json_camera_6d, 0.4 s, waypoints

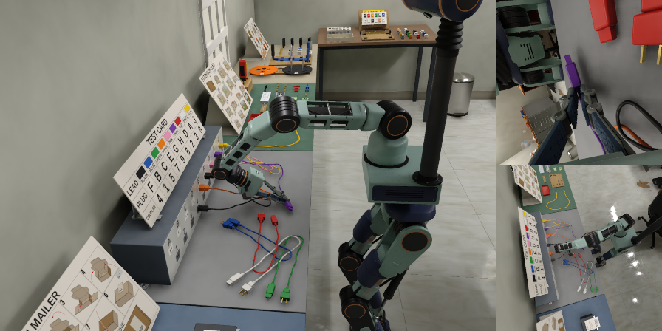R 138 131 1681, 84 44 31, -53 78 34, 8. Base. Camera 968, -7 -87 -48
{"arm": {"position": [0.138, 0.131, 1.681], "rotation": [0.092, 0.451, -0.888, -0.528, 0.778, 0.340], "gripper": 0.008}, "base": [0.000, 0.000, 0.000]}

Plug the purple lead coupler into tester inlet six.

{"arm": {"position": [0.122, 0.119, 1.675], "rotation": [0.093, 0.449, -0.889, -0.578, 0.751, 0.319], "gripper": 0.017}, "base": [0.000, 0.000, 0.000]}
